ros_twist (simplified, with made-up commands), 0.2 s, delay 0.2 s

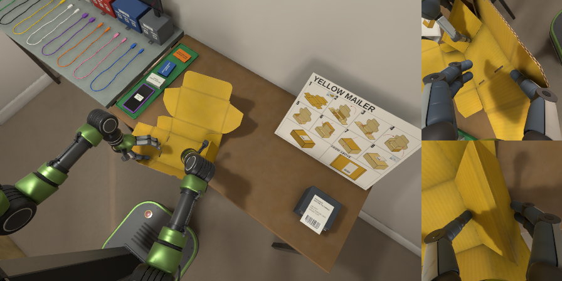R 490 -57 826, 31 -5 -95, 0 -100 6, 70, tips 0 -44 145, 12 40 146, -12 47 146. L 397 126 859, 40 -60 -69, -68 30 -67, 66, tips 0 42 146, 12 -41 147, -12 -41 147. Base. Camera 291 -267 1757, 29 24 -93, 59 -80 -2

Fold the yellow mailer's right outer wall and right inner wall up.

right_twist: {linear: {x: -0.002, y: 0.000, z: 0.001}, angular: {x: 0.00, y: 0.00, z: 0.00}}
right_gripper: {position: 0.056}
right_thumb: {thumb_x: 0.000, thumb_y: 0.005, thumb_z: -0.001}
right_index: {index_x: 0.000, index_y: -0.005, index_z: 0.000}
right_middle: {middle_x: 0.000, middle_y: 0.005, middle_z: 0.003}
left_twist: {linear: {x: -0.002, y: 0.000, z: 0.001}, angular: {x: 0.00, y: 0.00, z: 0.00}}
left_gripper: {position: 0.066}
left_thumb: {thumb_x: 0.000, thumb_y: 0.000, thumb_z: 0.000}
left_index: {index_x: 0.000, index_y: 0.000, index_z: 0.000}
left_middle: {middle_x: 0.000, middle_y: 0.000, middle_z: 0.000}
cmd_vel: {linear: {x: 0.000, y: 0.000}, angular: {z: 0.00}}
